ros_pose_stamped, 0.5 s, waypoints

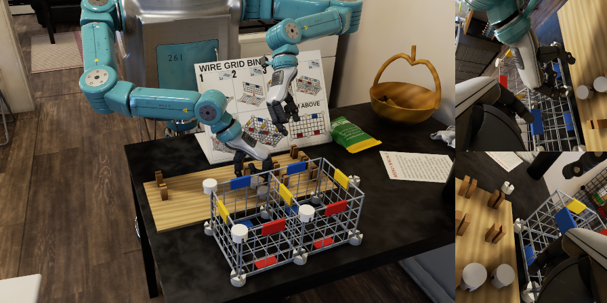R 581 43 76, 0 0 -100, 58 81 -1, 34, tips 15 13 125, 15 81 125, 6 44 74. L 547 154 197, 28 36 -89, -63 77 11, 34, tips 15 -13 125, 15 -80 125, 6 -43 74. Camera 1319 -299 681, -79 29 -54, 34 94 0
right_pose: {position: {x: 0.5806, y: 0.0429, z: 0.0764}, orientation: {x: -0.307, y: -0.952, z: 0.002, w: 0.002}}
right_gripper: {position: 0.0338}
right_thumb: {thumb_x: 0.0150, thumb_y: 0.0132, thumb_z: 0.1247}
right_index: {index_x: 0.0152, index_y: 0.0805, index_z: 0.1255}
right_middle: {middle_x: 0.0058, middle_y: 0.0435, middle_z: 0.0739}
left_pose: {position: {x: 0.5468, y: 0.1539, z: 0.1967}, orientation: {x: -0.314, y: 0.921, z: 0.127, w: 0.194}}
left_gripper: {position: 0.0336}
left_thumb: {thumb_x: 0.0152, thumb_y: -0.0133, thumb_z: 0.1247}
left_index: {index_x: 0.0149, index_y: -0.0803, index_z: 0.1253}
left_middle: {middle_x: 0.0062, middle_y: -0.0435, middle_z: 0.0742}

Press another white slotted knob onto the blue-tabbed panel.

right_pose: {position: {x: 0.5805, y: 0.0770, z: 0.0564}, orientation: {x: -0.308, y: -0.951, z: 0.003, w: -0.003}}
right_gripper: {position: 0.0336}
right_thumb: {thumb_x: 0.0151, thumb_y: 0.0130, thumb_z: 0.1247}
right_index: {index_x: 0.0154, index_y: 0.0813, index_z: 0.1255}
right_middle: {middle_x: 0.0058, middle_y: 0.0434, middle_z: 0.0735}
left_pose: {position: {x: 0.5322, y: 0.1891, z: 0.1987}, orientation: {x: -0.305, y: 0.915, z: 0.145, w: 0.222}}
left_gripper: {position: 0.0326}
left_thumb: {thumb_x: 0.0145, thumb_y: -0.0134, thumb_z: 0.1238}
left_index: {index_x: 0.0157, index_y: -0.0802, index_z: 0.1253}
left_middle: {middle_x: 0.0062, middle_y: -0.0435, middle_z: 0.0738}
